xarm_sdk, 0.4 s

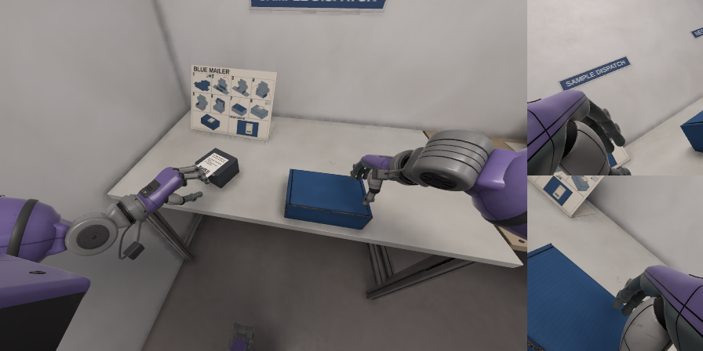R 476 -175 1013, 0 0 -100, 99 16 0, 70, tips 15 4 125, 21 89 125, 4 89 125, -12 90 122. L 390 246 1012, 61 -38 -69, -67 23 -71, 25, tips 15 -27 124, 24 -67 125, 6 -67 126, -10 -40 66. Base. Head 12 47. Camera 133 17 1382, 67 14 -73, 21 -98 0
right.set_servo_cartesian([476.3, -175.1, 1013.2, 179.9, -0.2, 99.3])
right.set_gripper_position(616)
right.move_thumb(15.1, 4.5, 124.7)
right.move_index(21.2, 89.3, 125.4)
right.move_middle(3.9, 88.8, 124.9)
right.move_ring(-12.4, 89.6, 121.7)
left.set_servo_cartesian([390.2, 245.5, 1012.3, -134.3, -6.5, -115.3])
left.set_gripper_position(226)
left.move_thumb(14.9, -26.5, 123.8)
left.move_index(23.7, -66.8, 125.4)
left.move_middle(6.2, -67.3, 125.5)
left.move_ring(-10.0, -40.1, 66.5)
base.move(0.0, 0.0, 0.0)
head.move(12.1, 47.1)

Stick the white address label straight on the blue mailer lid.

right.set_servo_cartesian([475.8, -175.6, 1013.4, 179.9, -0.3, 99.3])
right.set_gripper_position(619)
right.move_thumb(15.2, 4.2, 124.7)
right.move_index(21.2, 89.5, 125.3)
right.move_middle(4.0, 88.9, 124.9)
right.move_ring(-12.4, 88.8, 121.7)
left.set_servo_cartesian([389.6, 245.0, 1012.6, -134.2, -6.5, -115.4])
left.set_gripper_position(227)
left.move_thumb(14.2, -26.1, 124.3)
left.move_index(23.8, -67.0, 125.5)
left.move_ring(-10.0, -40.1, 66.6)
base.move(22.0, 46.9, 1.0)
